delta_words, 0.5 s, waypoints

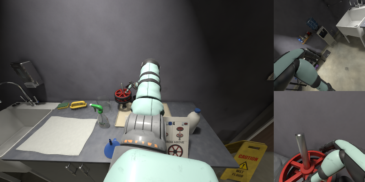R -101 468 734, -74 67 -2, -3 -1 100, 81, tips 13 -10 103, 18 87 105, 3 90 105. L -429 42 -458, 0 100 0, 99 0 -17, 81, tips 13 10 103, 18 -89 104, 3 -90 105. Base. Head -80 33. Camera 700, 0 55 83, 100 0 0

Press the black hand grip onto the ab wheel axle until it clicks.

R right 66 down 7 away 4 cw 6 tipleft 3 close 25t500514501i500485500m500482500 L right 0 B500500500 E500500
